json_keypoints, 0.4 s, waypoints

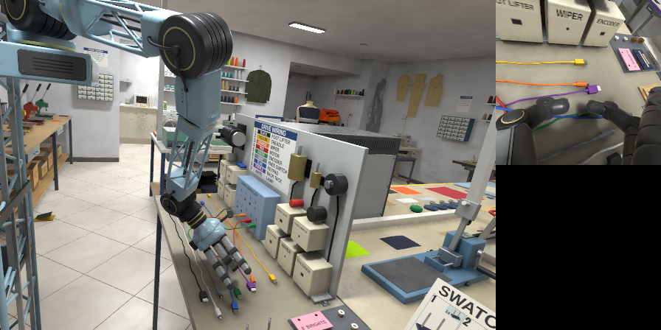R 575 -280 48, 61 -38 -70, -28 -92 26, 27, tips 0 -27 157, 30 123 159, 0 24 160, -30 125 157. Base. Camera 230 -982 565, 43 87 -24, 90 -41 11
{"arm": {"points": [501.6, -234.5, 131.1, 581.3, -258.6, 41.5, 568.0, -302.3, 54.0], "thumb": [0.0, -26.8, 157.4], "index": [30.3, 122.8, 158.8], "middle": [0.0, 23.8, 159.9], "ring": [-30.3, 124.6, 157.1]}, "base": [0.0, 0.0, 0.000]}

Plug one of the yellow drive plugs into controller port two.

{"arm": {"points": [499.6, -264.3, 162.0, 572.7, -274.2, 64.4, 563.3, -320.0, 73.6], "thumb": [0.0, -27.1, 158.0], "index": [30.3, 124.5, 157.2], "middle": [0.0, 24.8, 159.9]}}
